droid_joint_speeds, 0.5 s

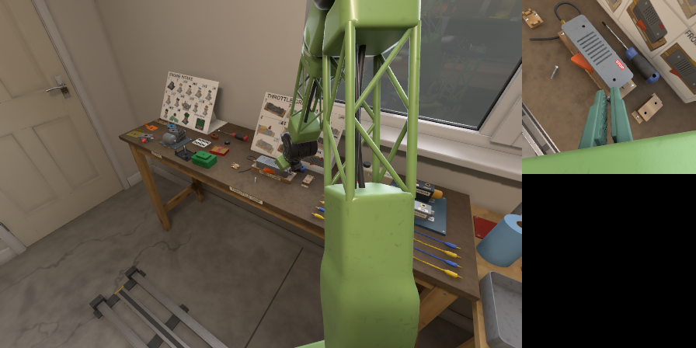R joints 7 26 133 -9 -16 -22, 756 -80 91, 60 -4 -80, 30 -91 27, 8. Torso joints 578. Head -12 38. Camera 24 177 652, 77 -16 -61, -21 -98 0

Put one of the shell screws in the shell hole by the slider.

[0.01, 0.20, 0.25, 0.20, -1.35, 0.50, 0.95, 0.000, 0.00, 0.00]
